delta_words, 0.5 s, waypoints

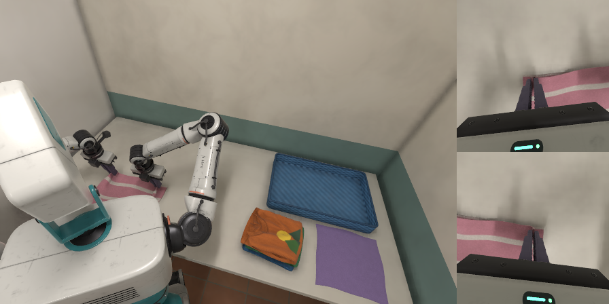R -268 846 649, 7 97 24, 97 0 -25, 4. L -493 848 715, 6 97 23, 97 0 -25, 7. Base. Camera 887, 5 69 72, 100 -7 0

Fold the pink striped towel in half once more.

R right 1 down 1 away 1 tipaway 0 close 4 L away 1 open 1 B500500500
